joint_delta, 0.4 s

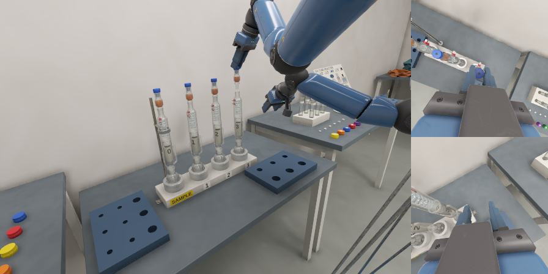R joints -11 0 114 -28 -72 35, 572 -222 285, 69 -32 -64, -42 -91 0, 42. L joints -36 54 73 -22 -104 37, 665 -116 479, 49 9 -87, 18 -98 0, 21. Torso joints 734. Camera 41 509 533, 76 -53 -39, -60 -80 -9

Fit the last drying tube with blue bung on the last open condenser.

L498502491501509505491
